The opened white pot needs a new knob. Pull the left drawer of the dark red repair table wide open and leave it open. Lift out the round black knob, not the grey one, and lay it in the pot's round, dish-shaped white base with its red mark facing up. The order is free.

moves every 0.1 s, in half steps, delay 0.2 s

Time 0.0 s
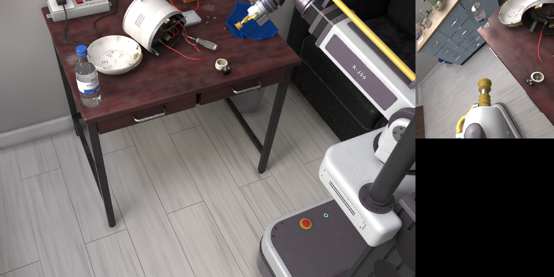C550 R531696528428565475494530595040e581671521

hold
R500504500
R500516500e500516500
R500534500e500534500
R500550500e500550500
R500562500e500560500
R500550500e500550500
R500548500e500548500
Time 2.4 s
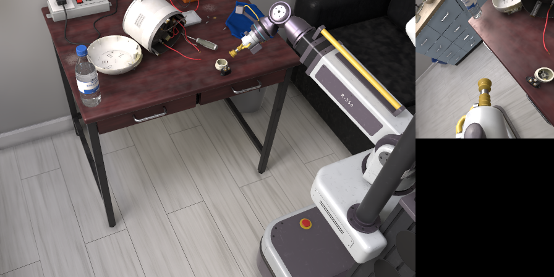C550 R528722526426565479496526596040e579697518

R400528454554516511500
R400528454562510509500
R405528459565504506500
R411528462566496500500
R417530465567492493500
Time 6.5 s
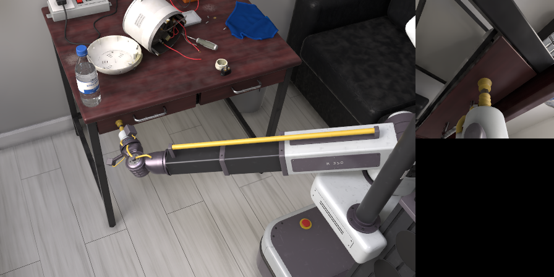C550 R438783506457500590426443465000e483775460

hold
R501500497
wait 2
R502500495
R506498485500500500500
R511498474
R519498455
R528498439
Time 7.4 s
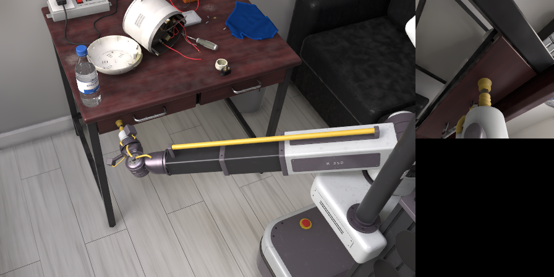C550 R438783506457500590426443465000e483775460

R535498422
R541498407
R545498395
R547498390
R549498389
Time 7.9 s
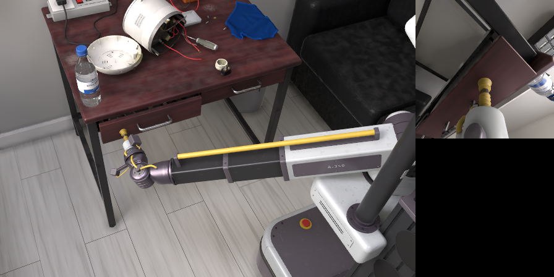C550 R444783494458500591426443465000e488775449

R550498386
R550498386
R551498385
R551498388
R549498389
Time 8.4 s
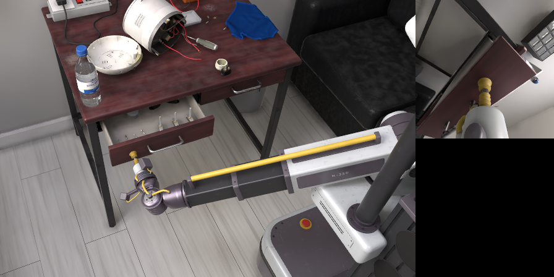C550 R455783470458500591426443465000e499774429

R546498397
R542500406
R537500421
R530500434
R522500449
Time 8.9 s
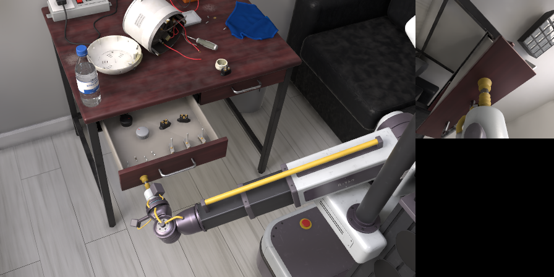C550 R465783448458500591426443465000e509774410

R517500461
hold
hold
hold
R503500494500500500530
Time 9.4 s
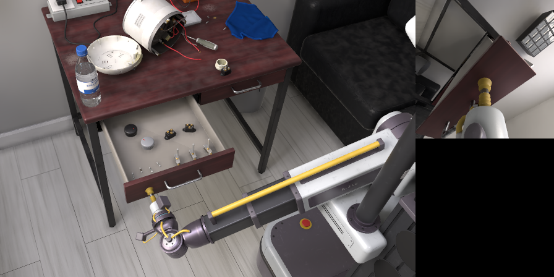C550 R470783439458500591426443465000e513774402

R503498494
R510494481
R517486464496498502500
R520464457483498502500
R519440464466496505500
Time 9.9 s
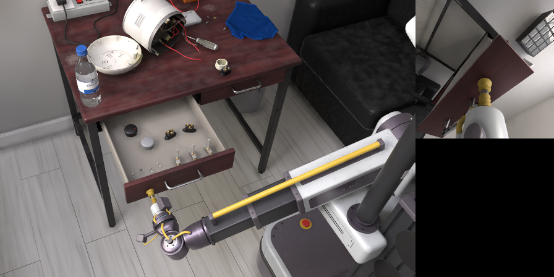C550 R471782436457500590426443465040e513774401

R512418489448498505500
R504414511437498505500
R492422539430500506500
R485438556429502504500
R475460580429506504500
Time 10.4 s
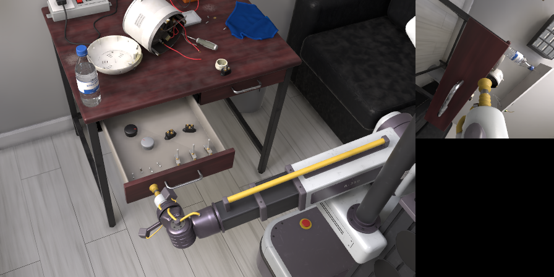C550 R473767433456530585428432486040e518751399

R469480594432510501500
R468496600432514501500
R470504599433516498500
R469508597432518496500
R468508600434520493500
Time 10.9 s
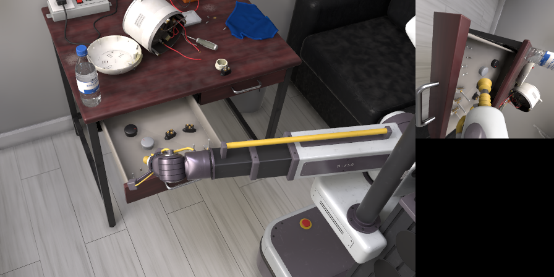C550 R467760452460570559430435530040e512727424

R464516609445518491500
R460524620458516491500
R459542618480512484500
R458556612496510477500
R465564590504508477500
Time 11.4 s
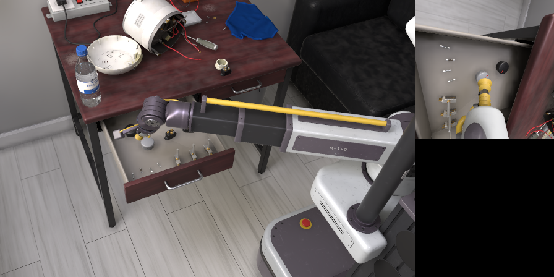C550 R459764477472592528434460563040e499719458

R472562570505508484500
R481552549
R486538533
R493522517
R497508506
